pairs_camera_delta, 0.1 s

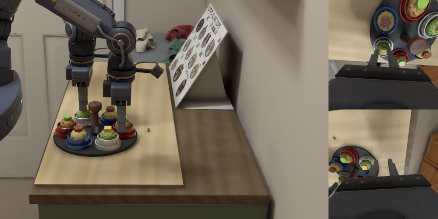R -107 36 1331, -3 92 39, 4 40 -92, 28. L -235 -17 1537, -3 92 39, 3 39 -92, 28. Base. Camera 682, 3 -92 -39

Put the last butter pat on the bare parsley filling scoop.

R: position x=-17 y=-11 z=-31 rotation rx=+0.0 ry=+0.0 rz=+0.0 | L: position x=-8 y=-27 z=-2 | base forward=+0 left=+0 turn_left=+0.0
